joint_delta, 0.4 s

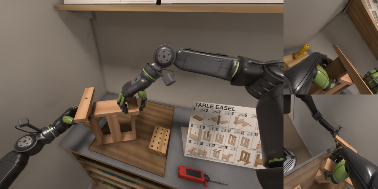R joints 105 42 -92 103 122 -62 -29, 425 -58 321, -3 2 -100, 5 100 2, 45, tips 15 17 125, 21 77 125, 4 77 125, -13 77 122, -28 74 110. L joints 21 46 -26 99 128 -29 13, 514 138 253, -1 -100 1, -100 1 -2, 53, tips 15 -14 124, 21 -82 126, 4 -82 125, -12 -82 121, -27 -77 109. Torso joints 457. Base. Head -13 38. Camera 107 -18 639, 77 -17 -61, -22 -98 0

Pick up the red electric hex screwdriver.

R500500500500500500501510t500495500i500506500m500505500r500505500l500511500 L501501498501499502503485t505448479i500530493m500518496r500508499l500500500 B500500500
